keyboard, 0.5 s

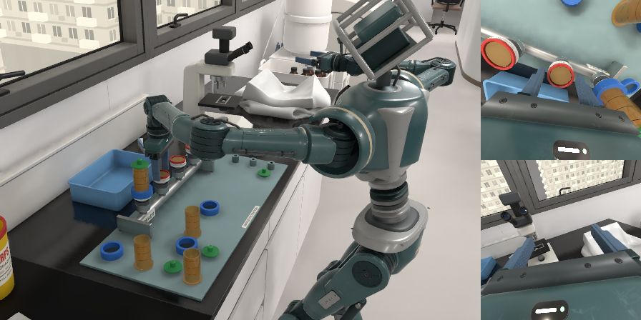R 273 467 1845, -81 1 58, 58 -1 81, 110. L -219 679 1254, 0 100 2, -22 2 -97, 60. Base. Camera 1662, 1 45 89, 100 -3 0

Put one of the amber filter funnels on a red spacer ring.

L> d6 r25 s14 q6 x2
